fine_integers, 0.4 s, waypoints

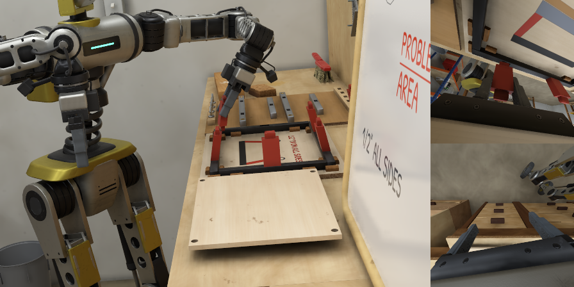R 359 -301 158, 0 0 -100, -77 64 0, 110. L 285 228 102, -37 -38 -85, 73 -69 0, 38. Base. Camera 1305 -1032 492, -62 73 -28, 78 62 -10
35919,-30087,15798,13277,-28432,-58,11000,28470,22792,10230,25983,11218,-7473,3787,0,0,0

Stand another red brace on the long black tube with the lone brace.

35889,-30102,15784,13281,-28434,-70,11000,27729,20866,9292,27126,9096,-7732,2778,0,-1,-3
